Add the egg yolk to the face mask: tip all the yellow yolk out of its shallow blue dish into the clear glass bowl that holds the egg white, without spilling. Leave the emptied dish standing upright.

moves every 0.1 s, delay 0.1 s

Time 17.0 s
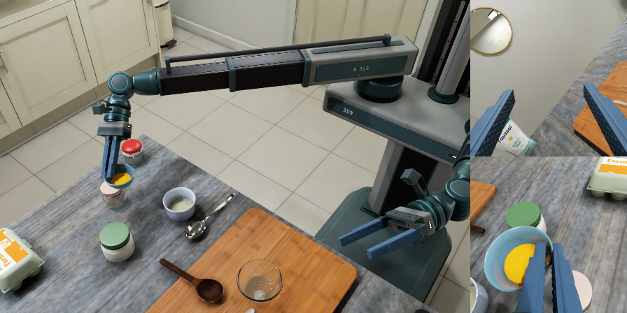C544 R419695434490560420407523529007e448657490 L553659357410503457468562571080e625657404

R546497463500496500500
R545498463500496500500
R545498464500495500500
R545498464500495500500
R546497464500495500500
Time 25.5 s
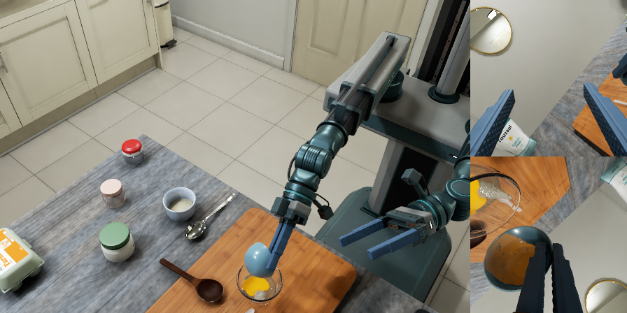C544 R516689366458551425533432435007e555657434 L553659357410503457468562571080e625657404

hold
R499500501498501496500
R497501500496503491500
R494501500494504486500
R493501500493505483500
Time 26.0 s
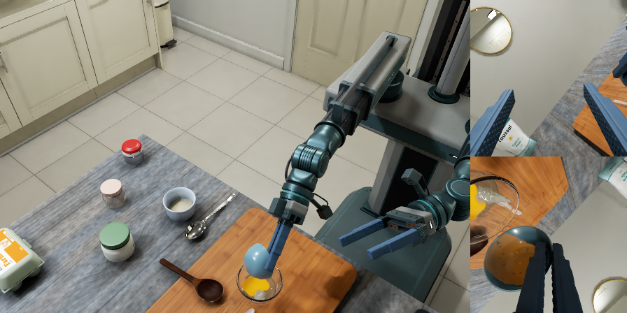C544 R515690366461552424525427437007e554657434 L553659357410503457468562571080e625657404

R492501500493505482500
R492500500493506483500
R492498500492506483500
R492497501492507483500
R491498501493507483500
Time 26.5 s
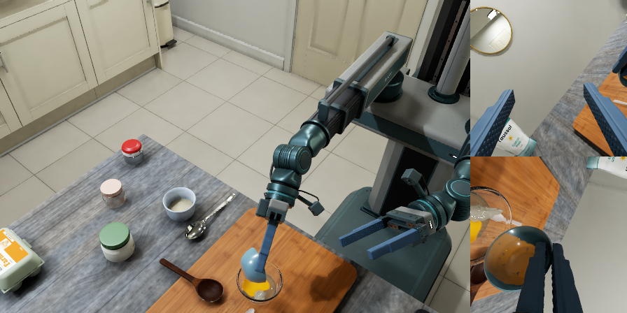C544 R511690365470553421494416446007e546657434 L553659357410503457468562571080e625657404

R490498502493508483500
R486497505493508483500
R483497508493509483500
R479498512494509483500
R474498516494510483500
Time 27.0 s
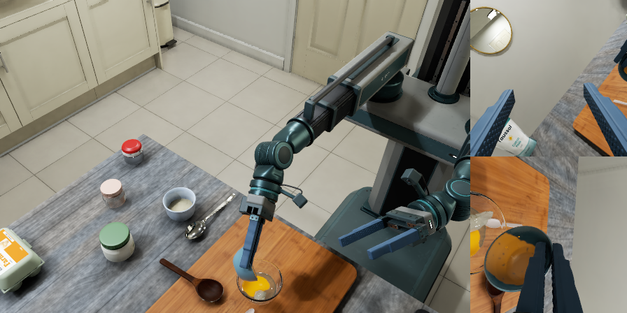C544 R503690367474552419460418460007e537657436 L553659357410503457468562571080e625657404

R468499521495510483500
R464500524495510483500
R460500529496510483500
R457501532496510483500
R455502535497511484500
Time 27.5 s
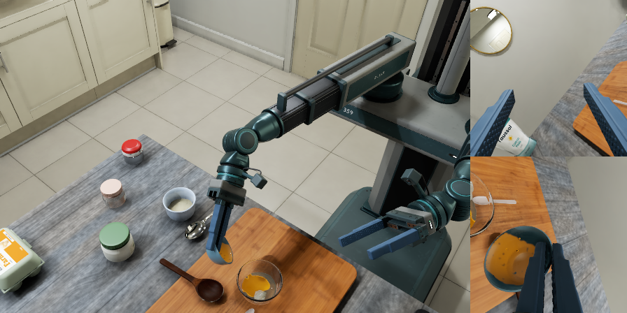C544 R485690379476553419430432477007e521657445 L553659357410503457468562571080e625657404

R454502536497511484500
R455503537497510484500
R455503537498510483500
R455504537498510483500
R455504537498510484500
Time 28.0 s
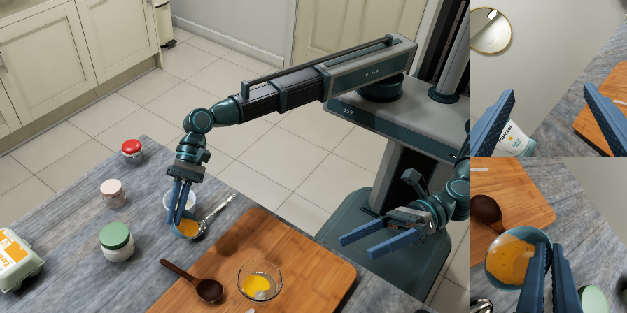C544 R461693398478556420410456494007e499657458 L553659357410503457468562571080e625657404

R456503537498510484500
R457503538498509484500
R457503538498509485500
R457502538498509485500
R458501538498508485500
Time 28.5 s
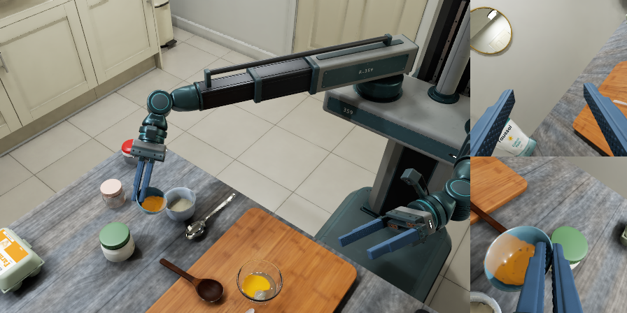C544 R438695418481560422402484512007e475657473 L553659357410503457468562571080e625657404

R458501539498508485500
R457500539498508486500
R457499539498508487500
R457497539497508488500
R458497539497508489500
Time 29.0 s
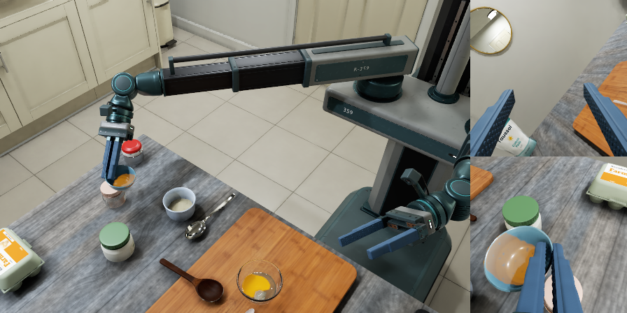C544 R415696438485561422404510526007e451657489 L553659357410503457468562571080e625657404

R458497539497507491500
R458497537498507493500
R462497533499507496500
R469497527499506499500
R478497520500504500500
